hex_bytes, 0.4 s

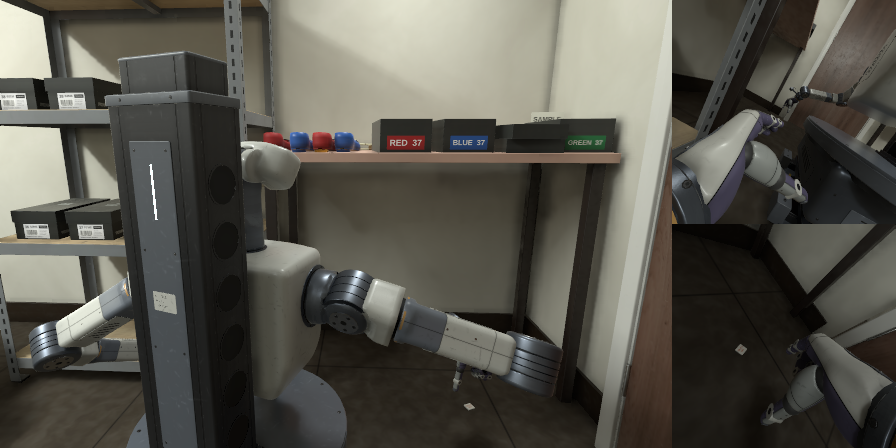R 394 687 992, 0 100 0, 90 0 43, 68, tips 15 -10 124, 15 103 125, 6 43 74, -10 41 66, -21 39 60. L -385 644 1004, 63 24 -74, -77 34 -54, 96, tips 15 12 123, 21 -106 124, 4 -106 125, -13 -107 122, -28 -104 102. Base. Camera 854, 0 21 98, 100 0 0

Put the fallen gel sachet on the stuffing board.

8B88CC91D80680282B9C58038B5781800736734800800800800800800800800800800800800800800800000800800800800800800800800800800800800800800800800800800
